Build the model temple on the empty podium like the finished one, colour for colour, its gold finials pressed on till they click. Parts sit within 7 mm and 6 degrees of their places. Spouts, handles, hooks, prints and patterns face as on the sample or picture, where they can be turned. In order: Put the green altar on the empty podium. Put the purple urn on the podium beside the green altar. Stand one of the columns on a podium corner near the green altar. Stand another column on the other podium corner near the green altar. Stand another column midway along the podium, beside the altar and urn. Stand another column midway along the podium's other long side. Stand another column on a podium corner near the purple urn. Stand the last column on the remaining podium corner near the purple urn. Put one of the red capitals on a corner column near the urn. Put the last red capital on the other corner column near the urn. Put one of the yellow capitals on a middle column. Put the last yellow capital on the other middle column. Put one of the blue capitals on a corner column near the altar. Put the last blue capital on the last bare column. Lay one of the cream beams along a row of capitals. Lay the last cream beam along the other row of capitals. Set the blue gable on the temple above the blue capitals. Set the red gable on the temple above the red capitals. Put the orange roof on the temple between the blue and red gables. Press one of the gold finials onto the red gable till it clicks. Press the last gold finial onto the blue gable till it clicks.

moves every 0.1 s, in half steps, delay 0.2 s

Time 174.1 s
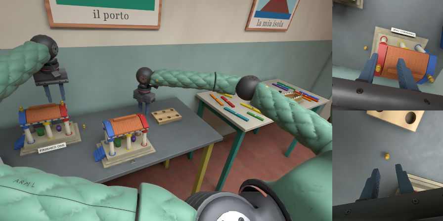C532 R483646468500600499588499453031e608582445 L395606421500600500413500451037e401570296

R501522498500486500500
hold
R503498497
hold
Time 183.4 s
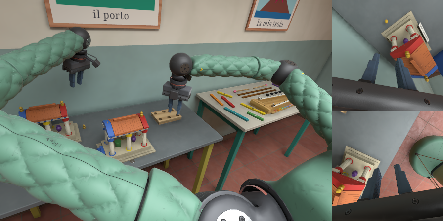C532 R520610422500600500593500464027e643562449 L405602448477597504465495406031e407557319

L503610503503482505500
L501610498503482505500
L501612498503482505500e500536526
L500610497505482507500e503528531
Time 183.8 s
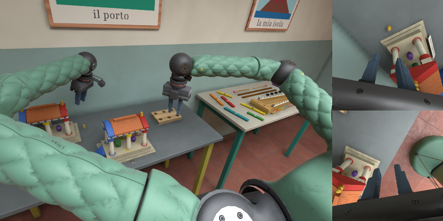C532 R520610422500600500593500464027e643562449 L405626449472596503478496402031e406563321

L500600497505482507500e504526532
L503580497503480505500e504528532
L501552498505482504500e506518531
L501526498503490503500
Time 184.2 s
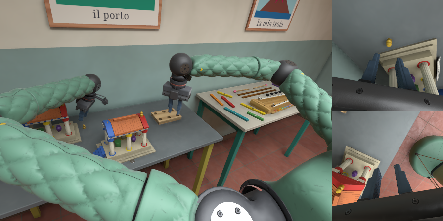C532 R520610422500600500593500464027e643562449 L405650449467595501492498400031e406569325

hold
hold
hold
L501512498
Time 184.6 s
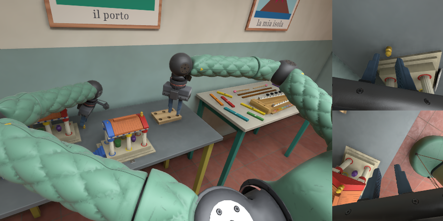C532 R520610422500600500593500464027e643562449 L405655449466594500499500400031e406571327

L501526498
L501530498
L501522498
L501512498
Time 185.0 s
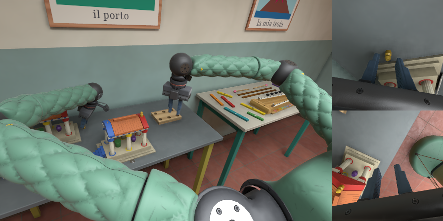C532 R520610422500600500593500464027e643562449 L405659449466594500499500400031e406573327

hold
hold
hold
hold
L501496498500500500468
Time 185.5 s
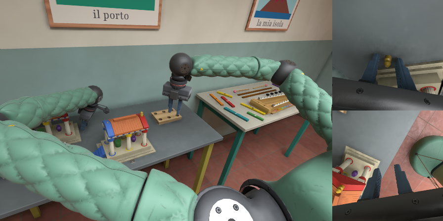C532 R520610422500600500593500464027e643562449 L404662449466594500499500400031e406574328

hold
hold
hold
L504492498
L504478498
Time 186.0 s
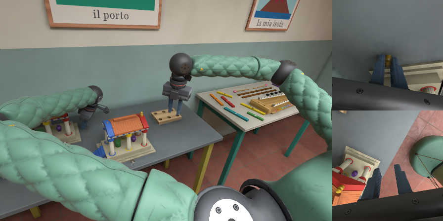C532 R520610422500600500593500464027e643562449 L404662449466594500499500400012e406574328

L501460498
L501434498e503482503
L504412498500502500500e504472501
L512396492500512500500
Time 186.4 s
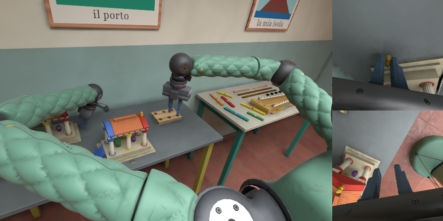C532 R520610422500600500593500464027e643562449 L404658449466594500499500400012e406573327

L523398482499524502500
L537410468499532502500
L551424454500536500500
L561438442500536500500e489500444
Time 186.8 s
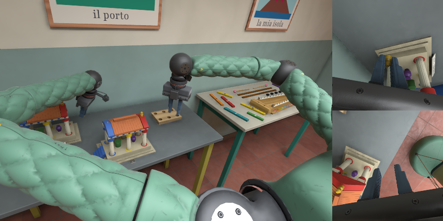C532 R520610422500600500593500464027e643562449 L406639448466594503490500400012e405568321

L567452438500536500500e491502445
L571456437500536500500
L572458435498536499500
L569458435498536499500
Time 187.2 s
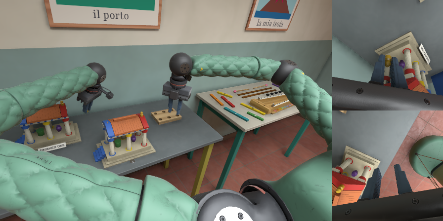C532 R520610422500600500593500464027e643562449 L418626437467594513464500407012e403568308

L572456435498536499500
L572456435498536499500
L572458435498536499500
L571466437500536500500
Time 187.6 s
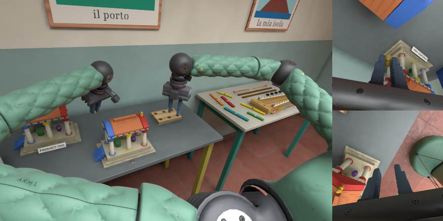C532 R520610422500600500593500464027e643562449 L433617423472594521441500419012e401572295

L567478441500536500500
L549500457498536499500
L528516476498532499500
L513516490498520499500
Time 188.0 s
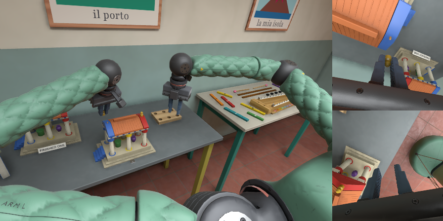C532 R520610422500600500593500464027e643562449 L447611410478594527422500438012e401577285

L508504496500508500500
L504496498500502500500
hold
hold
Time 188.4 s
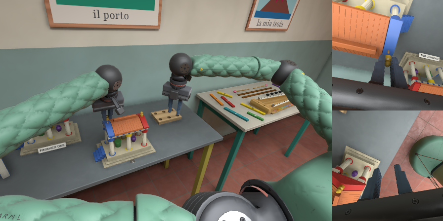C532 R520610422500600500593500464027e643562450 L451614407483594530413500451012e401580281

L501506498
L501514498
L503514500
L503508500
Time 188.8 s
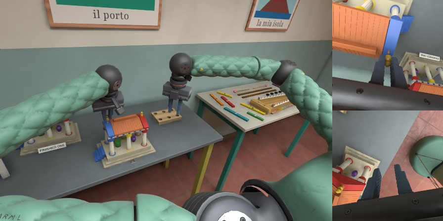C532 R520610422500600500593500464027e643562450 L451614407483594530413500451012e401580281

L503504500
L503504497
L503506497
L501510498
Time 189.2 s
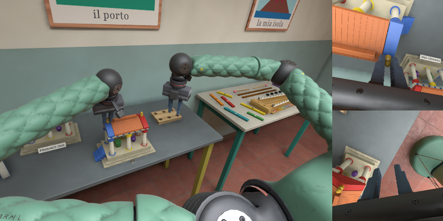C532 R520610422500600500593500464027e643562449 L451617407483594530413500451012e401581281

L501512498
L501516498
hold
L501516498
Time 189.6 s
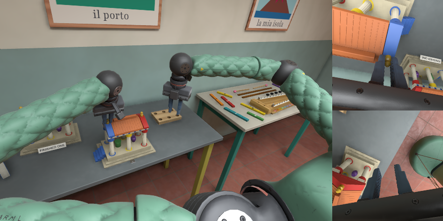C532 R520610422500600500593500464027e643562450 L451618407483594530413500451012e400581281

hold
hold
L501506498498500499528
L503498500e501490506
hold
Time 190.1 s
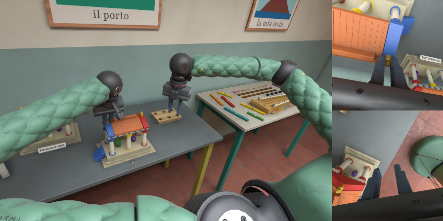C532 R520610422500600500593500464027e643562450 L451618407483594531413500451012e401581280

L504492498
hold
L504490498
L503480497
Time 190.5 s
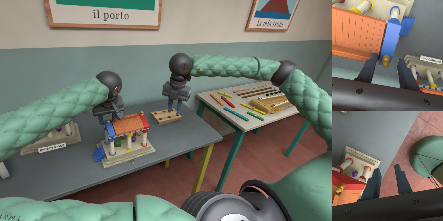C532 R520610422500600500593500464027e643562449 L450619407483594530413500451040e401580280

L501462498
L498434496
L494412492
L481406482
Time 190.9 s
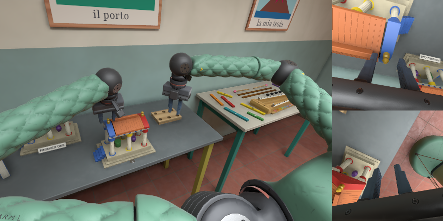C532 R520610422500600500593500464027e643562449 L450615407483594530413500451040e401580281

L468408473
L449426461
L442448454
L446472458
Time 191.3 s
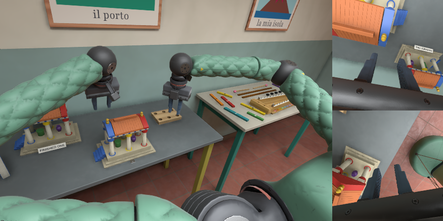C532 R520610422500600500593500464027e643562449 L446596404483594530413500451040e401578279

L463486469
L483494483
L497496495
hold
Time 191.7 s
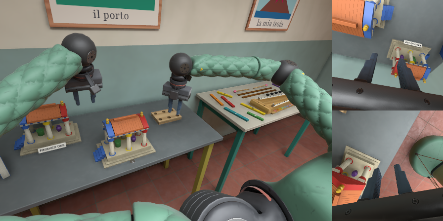C532 R520610422500600500593500464027e643562449 L435590396484594530413501451040e401584271

hold
hold
hold
hold
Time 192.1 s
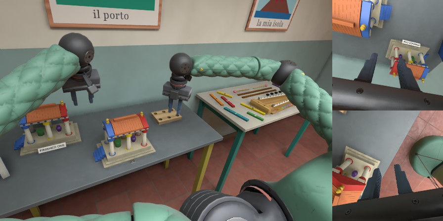C532 R520610422500600500593500464027e644562450 L434590395483594530413500451040e402585270

hold
hold
hold
hold
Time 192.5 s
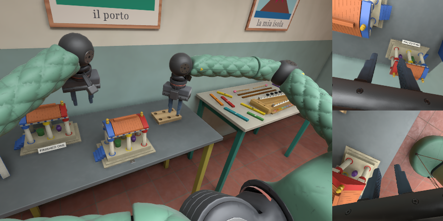C532 R520610422500600500593500464027e643562450 L434590395483594530413500451040e402585270

hold
hold
hold
hold
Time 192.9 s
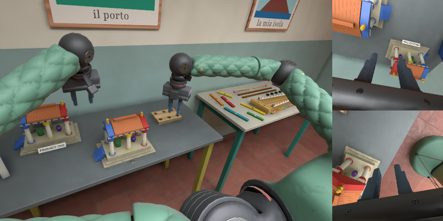C532 R520610422500600500593500464027e643562449 L434590395483594530413500451040e402585270

done
